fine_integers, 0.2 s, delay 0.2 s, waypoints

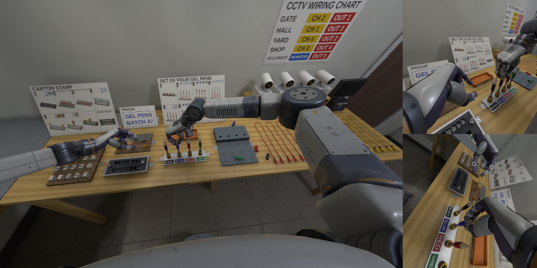R 542 61 138, 0 -1 -100, 21 98 -1, 3, tips 15 37 124, 24 56 125, 7 55 125, -10 42 56, -22 42 51. L 533 249 175, 3 -73 -68, -92 24 -30, 10, tips 15 -29 124, 15 -64 125, 7 -44 74, -10 -40 66, -21 -39 60. Base. Head -7 49. Camera 127 -9 656, 66 -8 -75, -12 -99 0
54163,6077,13783,3340,31222,-109,308,1471,3739,12397,2356,5562,12544,654,5532,12522,-1031,4201,5647,-2164,4162,5122,53315,24888,17512,14248,-21129,9460,1000,1521,-2898,12403,1544,-6428,12486,651,-4369,7410,-992,-4006,6597,-2101,-3898,5953,0,0,0,-1196,8491

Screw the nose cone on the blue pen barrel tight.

54163,6077,13783,11765,29122,-29,0,1523,4710,12092,2236,4920,12365,565,5028,12358,-1025,4342,5576,-2082,4083,5186,53330,24854,17542,14253,-21130,9451,1019,1524,-2852,12404,1533,-6443,12485,642,-4362,7338,-995,-4005,6598,-2069,-3901,5964,3,-18,-12,-1187,8494
